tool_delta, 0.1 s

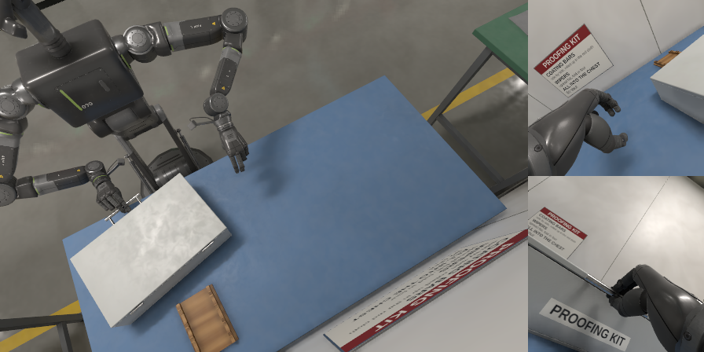R -587 1051 308, 57 46 -68, 29 -89 -36, 0, tips 17 44 123, 26 50 126, 5 40 120, -10 43 56, -22 41 51. L -165 981 451, 9 94 -34, -46 34 82, 42, tips 15 -18 124, 24 -76 125, 6 -75 125, -10 -40 66, -21 -39 60. Base. Camera 2019, -6 92 38, 100 6 0

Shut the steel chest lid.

R498494493501500499500t500527485i491480490m499495496r500500500l501499501 L499500501500500500499t500500500i500500500m500500500r500500499l499500500 B500500500
